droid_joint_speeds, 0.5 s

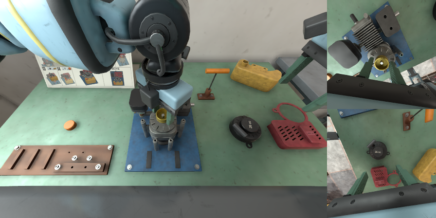R joints 138 66 -79 119 108 -109 -35, 413 -320 187, 0 0 -100, 100 3 0, 80. L joints 137 15 -88 111 -74 90 -128, 389 2 128, 0 0 -100, -71 -71 0, 44. Torso joints 328. Base. Head 0 54. Camera 212 0 398, 58 0 -81, 0 -100 0

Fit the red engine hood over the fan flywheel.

[-0.23, 0.35, 0.01, 0.06, -0.21, 0.11, -1.48, 0.27, 0.13, 0.52, 0.06, 0.24, 0.16, 0.12, 0.17, 0.60, 0.000, 0.000, 0.000, 0.000, 0.00, 0.00]
